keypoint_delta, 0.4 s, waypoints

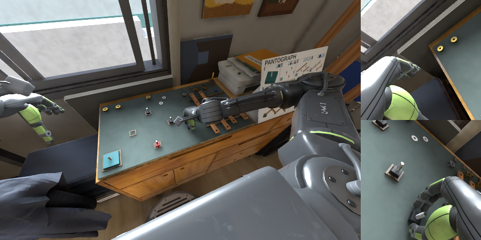R 45 469 347, -1 100 1, -34 -1 94, 26, tips 15 26 125, 24 67 126, 6 68 125, -10 40 66, -21 39 60. L -385 293 222, 0 100 0, 36 0 -93, 96, tips 15 12 123, 21 -106 124, 4 -106 125, -13 -107 122, -28 -104 102. Base. Head -21 51. Camera 499, 0 78 63, 100 0 0

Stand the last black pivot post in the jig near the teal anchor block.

R500500500492500522508500477t500506500i500492500m500492500r500500500l500500500 L500500500 B500500500 E501500
